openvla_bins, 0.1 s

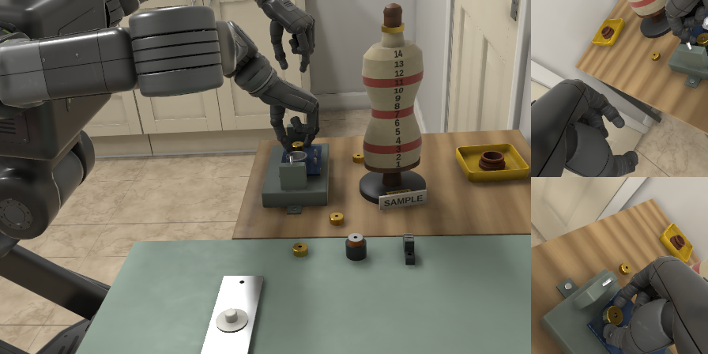R 59 -63 1060, 10 88 47, 97 -19 16, 10, tips 14 29 125, 15 65 125, 6 43 72, -10 40 64, -21 39 58. L 59 -235 1205, 10 87 48, -80 -22 56, 18, tips 15 -24 125, 16 -70 126, 6 -44 74, -10 -41 66, -22 -39 60. Base. Camera 518, -10 -87 -48

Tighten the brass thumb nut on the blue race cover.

128 128 128 129 130 129 0 128 125 128 128 129 128 128 128 128 128 128 128 128 128 128 128 128 128 128 128 128 48 128 128 128 128 128 128 128 128 128 128 128 128 128 128 128 128 128 128
